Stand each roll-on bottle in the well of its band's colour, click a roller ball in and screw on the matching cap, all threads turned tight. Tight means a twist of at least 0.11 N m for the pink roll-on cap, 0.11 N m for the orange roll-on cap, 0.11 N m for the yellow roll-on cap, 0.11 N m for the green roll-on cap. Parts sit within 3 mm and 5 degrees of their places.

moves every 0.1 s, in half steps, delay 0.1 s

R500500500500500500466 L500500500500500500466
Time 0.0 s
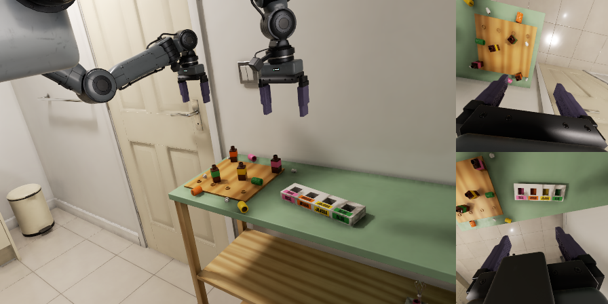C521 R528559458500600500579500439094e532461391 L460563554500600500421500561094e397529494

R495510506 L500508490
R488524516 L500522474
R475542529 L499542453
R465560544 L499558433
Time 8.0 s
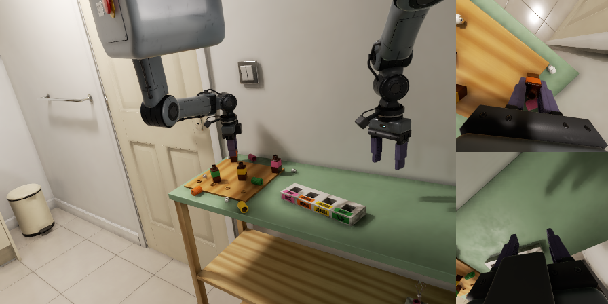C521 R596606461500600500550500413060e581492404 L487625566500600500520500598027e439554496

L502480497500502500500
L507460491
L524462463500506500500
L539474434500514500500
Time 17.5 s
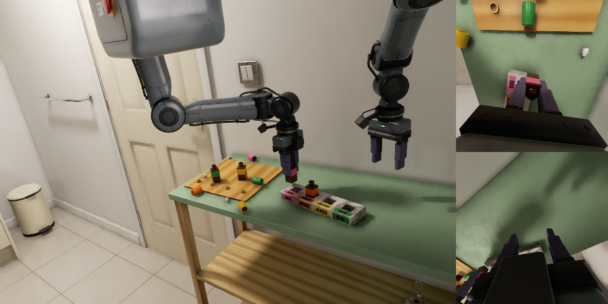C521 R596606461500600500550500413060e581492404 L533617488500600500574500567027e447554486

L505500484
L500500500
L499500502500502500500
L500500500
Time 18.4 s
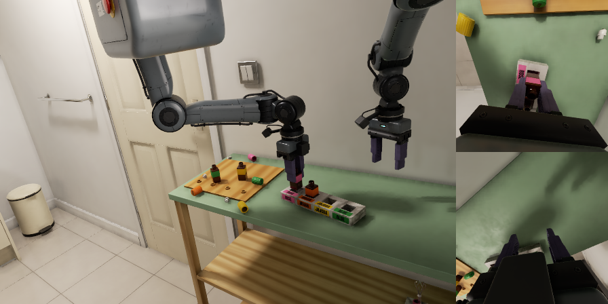C521 R596606461500600500550500413060e581492404 L535618481500600500576500564027e449554486

L499518504
L498524503
L500526500
L500522500
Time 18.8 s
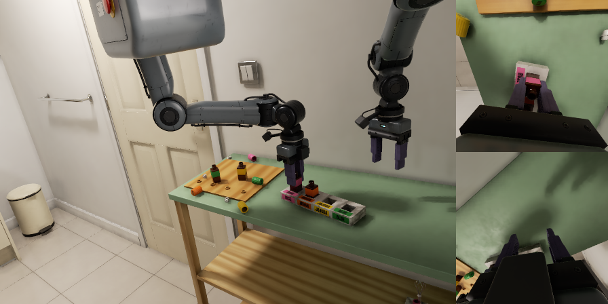C521 R596606461500600500550500413060e581492404 L535622481500600500576500564027e449554488

L502514501
L500508500
hold
hold
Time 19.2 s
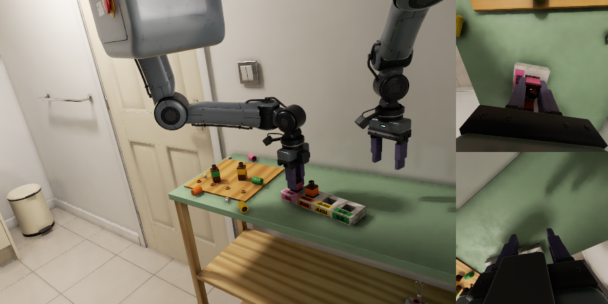C521 R596606461500600500550500413060e581492404 L535625481500600500576500564027e450554491

L500502500500500500513
hold
hold
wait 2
L500500500
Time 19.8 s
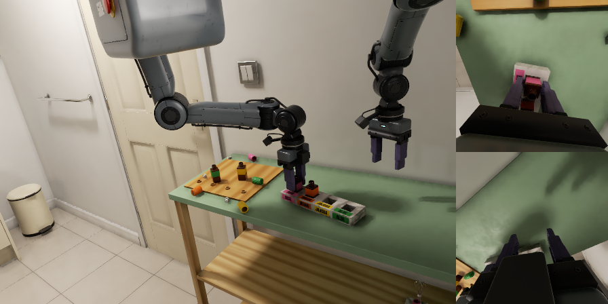C521 R596606461500600500550500413060e581492404 L535625481500600500576500564040e450554491

hold
hold
R479500488500494500500 L500484500
R455500477500488500500 L497466500
R429502464500482500500 L492456501500506500500
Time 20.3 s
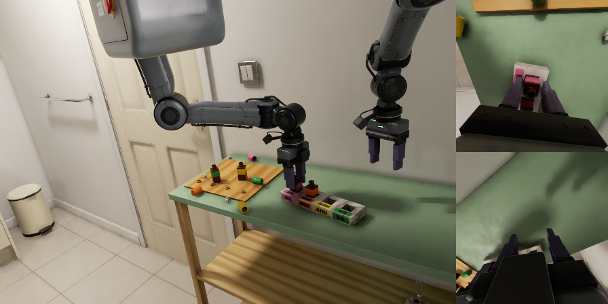C521 R592606460500600500553500415060e581492403 L535622482500600500576500564040e449554490

R409502456500476500500e512492459 L485456509502514501508
R402502450500474500500e510492465 L474468517503524502500
R402500450499474502500e508496468 L463484524503530502500
R400502452499474502500e504502475 L458494528503534502500
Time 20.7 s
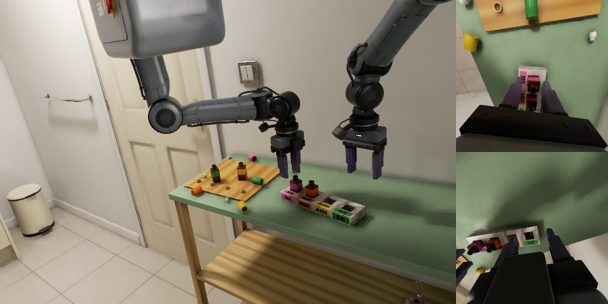C521 R573606450500600500567500426060e584490394 L530614484500600501584500554040e446554484

R399502451500474500500e501506483 L455498531505538504500
R402502450500474500500e499520476 L456498529506538502500
R402502450499474502500e494534475 L456498529506538502500
R402502450499474502500e491532488 L454498530506538502500
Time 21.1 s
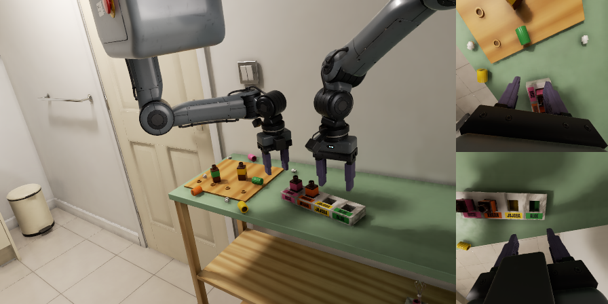C521 R551606439500600500581500441060e584492389 L521614491499600505596499528048e439555483

R402500453500474500500e493524502 L456498529504538501500
R400502452500472500500e486538502 L456498529504538501500
R403502452500474500500e480552497 L456498529504538501500
R405502453500476500500 L456498529504538501500
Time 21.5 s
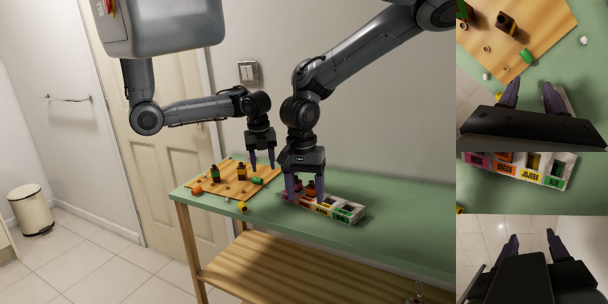C521 R529607428500600500591500459060e582500388 L511613497501600509600500498048e431554484

R411500458500476500500e474550513 L456500529506538499500e450490532
R435500469499482502500e476548501 L458498531506538499500e442484548
R458500479499490502500e481532498 L456498529506538499500e444480555
R483500489e490514503 L460498527504536498500e444474565
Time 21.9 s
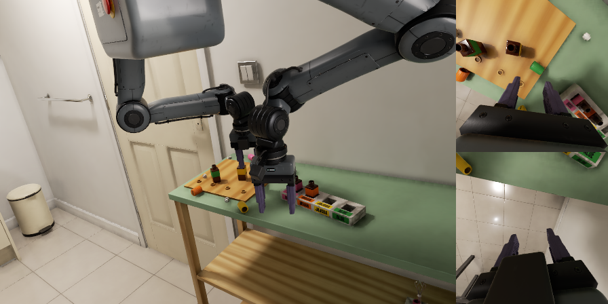C521 R512607420500600500596500473060e577511388 L501612504504599513595500469048e420552491

R496500499500498500500 L459498529504536498500e443464585
L458498531504538498500e446450610
L458498531502538497500e450434621
L456498529502538497500e454422616
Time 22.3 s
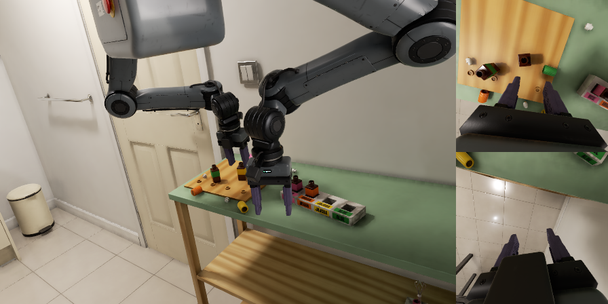C521 R511607419500600500597500474060e575513388 L491612511510598514580500440048e406540517

L456498526504538495500e458414605
L458498528504538495500
L458496528502538497500
L459496529501538496500
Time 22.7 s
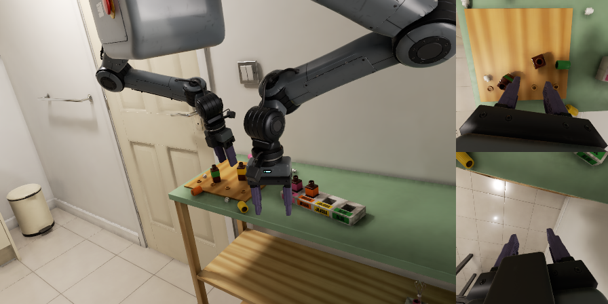C521 R511607419500600500597500474060e576513388 L482612516516598513562501422048e399526533

L459498526502538494500
L459498526502536494500
L463498524501534496500
L474498517501526496500
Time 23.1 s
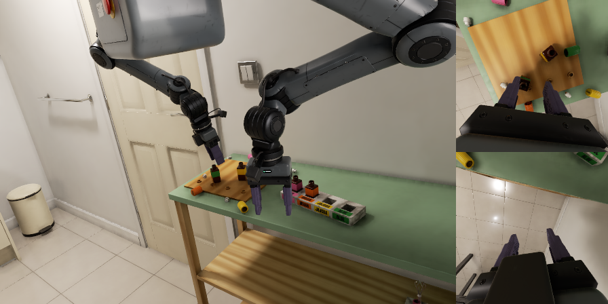C521 R511607419500600500597500474060e576513389 L472611523523597508535500406048e394504547

L484498510502516497500
L492500504
L498500503500502500500
hold
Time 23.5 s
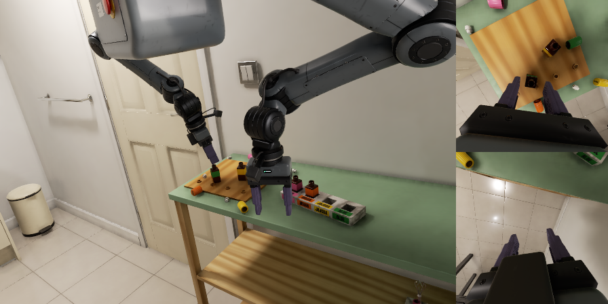C521 R511607419500600500597500474060e576513389 L470611524525597507528500404048e394500549

L500500500
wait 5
L498502499
hold
hold
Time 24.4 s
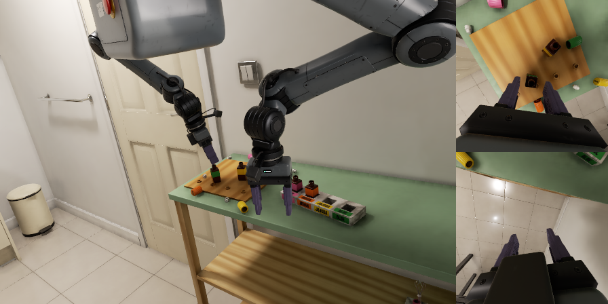C521 R511607419500600500597500474060e576513389 L470611524525597507527500404048e394500549

L499500502
hold
L500502500
L500512500
L500524500
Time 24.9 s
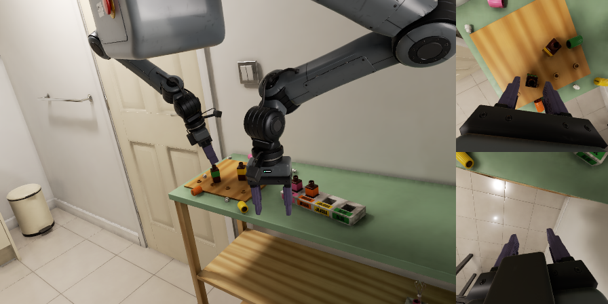C521 R511607420500600500597500474060e576513389 L470611524525597507527500404048e394500549

L500534500
L500540500
L501538498
L500532497500500500460
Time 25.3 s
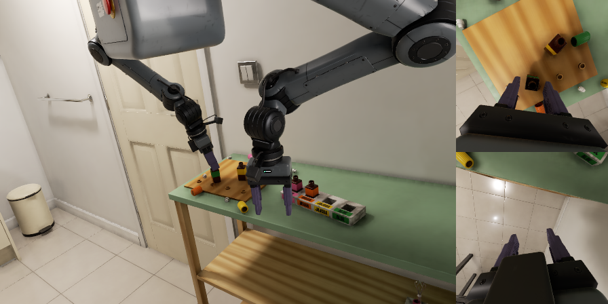C521 R511607419500600500597500474060e576513389 L470619524525597507527500404048e394507545

L500522500500500500460
L500514503500500500460
hold
L500502500500500500460
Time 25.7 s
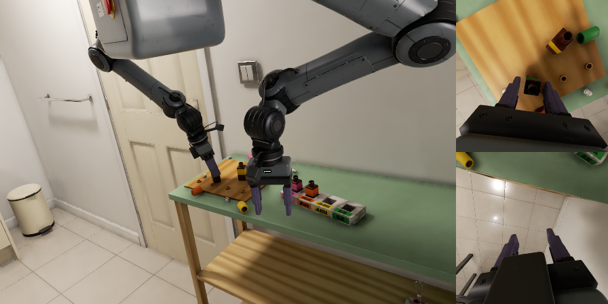C521 R511607419500600500597500474060e576513389 L470624524525597507528500404033e394510543

hold
hold
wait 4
L504478495
L510454490500504500500
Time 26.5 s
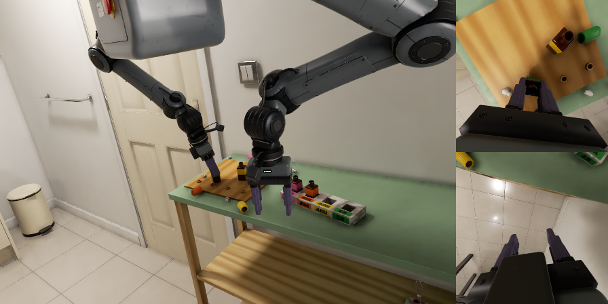C521 R511607419500600500597500474060e576513389 L470624524525597507528500404027e394510543

R500500500 L530438478500510500500
L551432461500516500500
L564440448500522500500
L569454442500524500500
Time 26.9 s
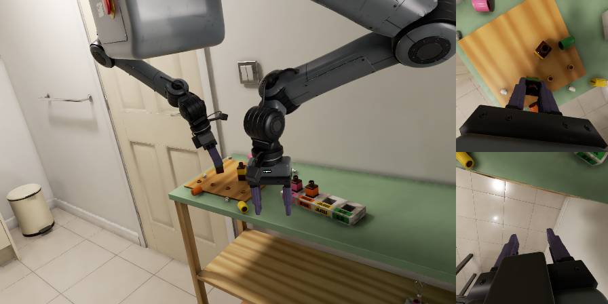C521 R511607419500600500597500474060e576513388 L476611519525597506521500402027e396507546

L574470439499526502500
L581484434499528502500e559594460
L585494432500528500500e573594453
L583498430500528500500e587586454
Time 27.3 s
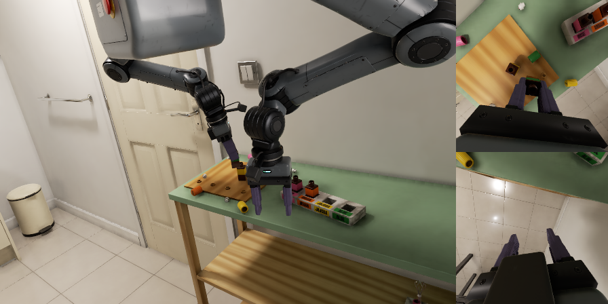C521 R511607419500600500597500474060e576513388 L492604506526597500501500400027e405523541

L585500432500530500500e597576454
L585500432499530502500e604566455
L584500429499530502500e607552455
L583500430500528500500e604540455
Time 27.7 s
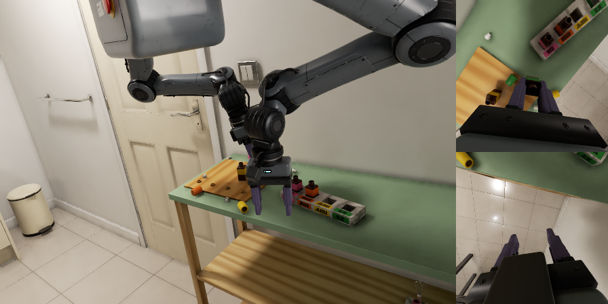C521 R511607419500600500597500474060e576513388 L511604490525597494478500402027e426540531

L583498430500528500500e604530455
L583498430500530500500e603520457
L585498432500530500500e600508457
L582500432500528500500e598500457
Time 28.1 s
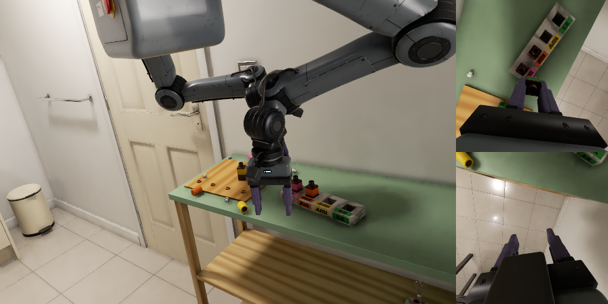C521 R511607419500600500597500474060e576513388 L529604475523597489457500410027e449546521

L582502432500528500500e593494459
L579506435498528499500e589486461
L574516439498526499500e579482465
L567528444500524500500e570478466
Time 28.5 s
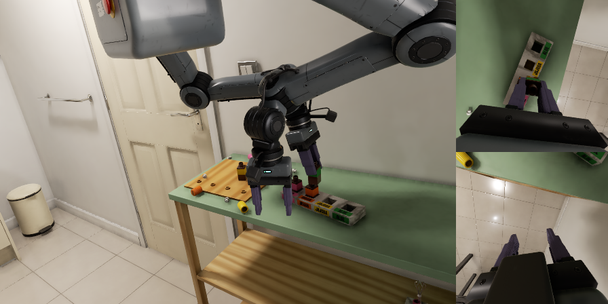C521 R511607419500600500597500474060e576513388 L548605460520597484438500422027e471545511

L560542450500522500500e562478467
L552548460498518499500
L535540472500512497500
L521526483500506497500
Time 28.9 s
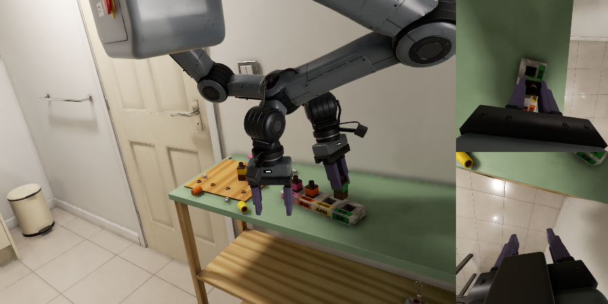C521 R511607419500600500597500474060e576513388 L561613448516597481426499433027e486540503

L509512495
L503504500
L500500500500500500500
hold
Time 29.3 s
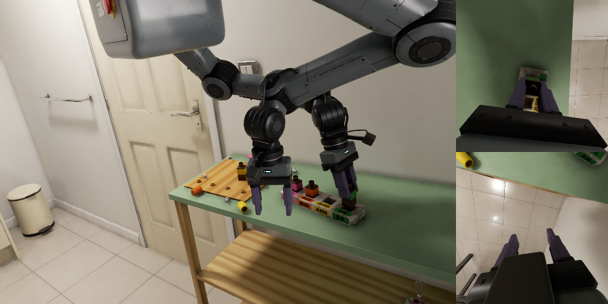C521 R511607419500600500597500474060e576513388 L564617446517597481424500435027e488539501

hold
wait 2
L499510502
L499520502
L499524502
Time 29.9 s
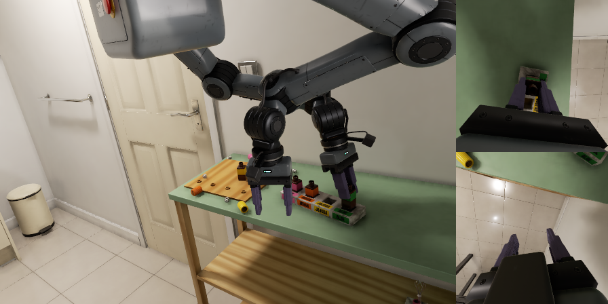C521 R511607419500600500597500474060e576513388 L564618446517597481424500435027e488539501

L500524500
L500522500
L500516500
hold
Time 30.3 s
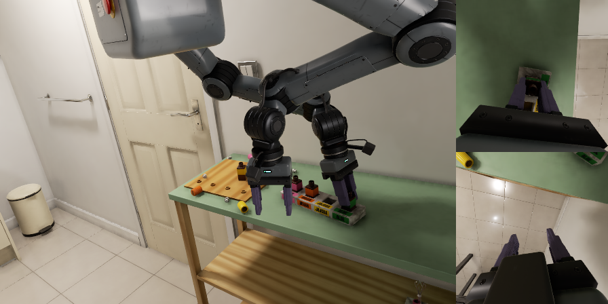C521 R511607419500600500597500474060e576513388 L564623446517597481424500435027e489539500

hold
L500502500500500500513
hold
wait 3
L500500500
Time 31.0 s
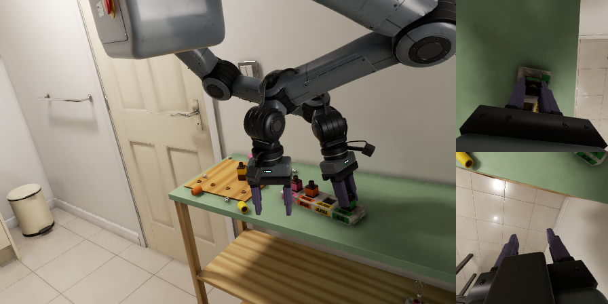C521 R511607419500600500597500474060e576513388 L564624446517597481424500435035e489539500

hold
hold
hold
L500484500
L498468503
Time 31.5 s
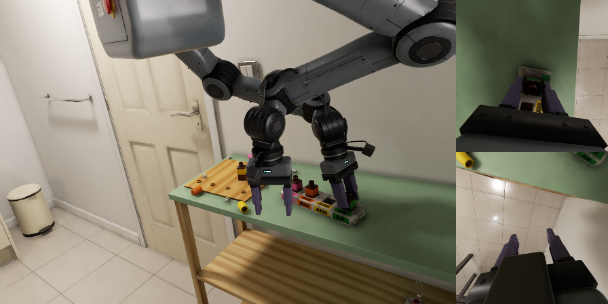C521 R511607419500600500597500474060e576513388 L564624446517597481424500435040e489539500

L490456513500498500500e482508516
L476456524499494502508
L454470545499490502500
L441484565500486500500
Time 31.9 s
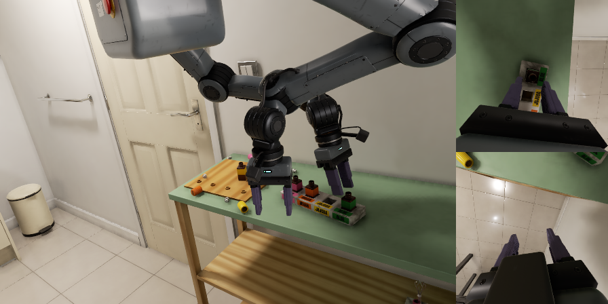C521 R511607419500600500597500474060e576513388 L560614450517597480426500433040e485540504

L430494575500484500500
L426498577500482500500e414514554
L425498579502482501500e409510551
L424498580499482502500e412500553
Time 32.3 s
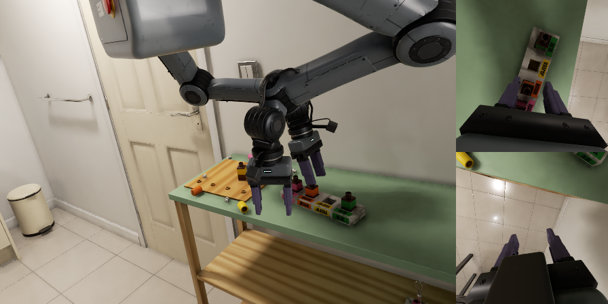C521 R511607419500600500597500474060e576513388 L545613467520597483435500424048e468544517

L426498581499482502500e411492555
L426500581500484500500e411484552
L425500579500484500500e410478549
L425498579500482500500
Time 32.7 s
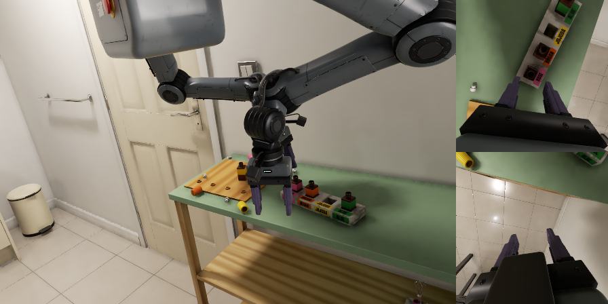C521 R511607419500600500597500474060e576513388 L528612485522597486446500416048e448542528

L427498580500482500500
L427498580500482500500
L425498579500482500500
L425498579500482500500
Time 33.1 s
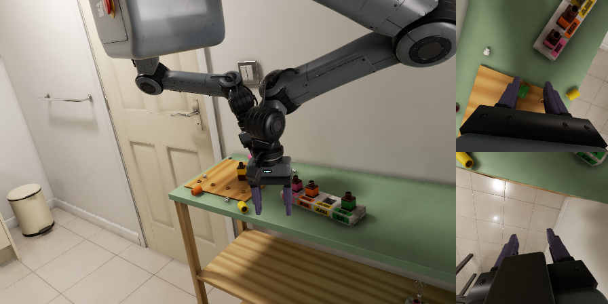C521 R511607419500600500597500474060e576513388 L512611502524597489458500409048e428534539

L428498578500484500500
L436498572500484500500e436440526
L452498554500488500500
L470500532500494500500
